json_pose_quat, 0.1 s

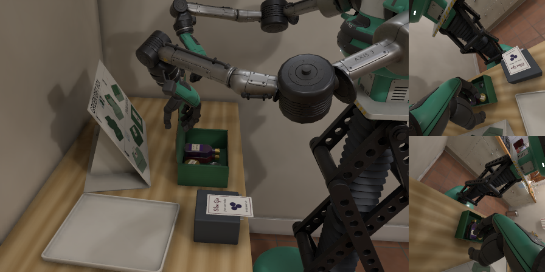R 510 -259 243, 29 17 -94, -90 39 -21, 30, tips 15 25 124, 21 69 125, 4 70 125, -12 70 122, -28 72 109. L 513 101 242, 28 -17 -94, 90 38 20, 30, tips 15 -24 125, 21 -70 125, 4 -69 125, -13 -70 121, -28 -72 109. Base. Camera 432 921 671, 1 -87 -49, -100 -4 4
{"right": {"position": [0.510, -0.259, 0.243], "rotation": [0.170, -0.553, 0.815, -0.011], "gripper": 0.030, "thumb": [0.015, 0.025, 0.124], "index": [0.021, 0.069, 0.125], "middle": [0.004, 0.070, 0.125], "ring": [-0.012, 0.070, 0.122], "little": [-0.028, 0.072, 0.109]}, "left": {"position": [0.513, 0.101, 0.242], "rotation": [0.166, 0.558, 0.813, 0.012], "gripper": 0.030, "thumb": [0.015, -0.024, 0.125], "index": [0.021, -0.070, 0.125], "middle": [0.004, -0.069, 0.125], "ring": [-0.013, -0.070, 0.121], "little": [-0.028, -0.072, 0.109]}, "base": [0.000, 0.000, 0.000]}

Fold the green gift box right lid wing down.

{"right": {"position": [0.511, -0.255, 0.242], "rotation": [0.166, -0.564, 0.809, -0.019], "thumb": [0.015, 0.024, 0.124]}, "left": {"position": [0.514, 0.101, 0.242], "thumb": [0.015, -0.025, 0.124], "little": [-0.027, -0.071, 0.109]}}
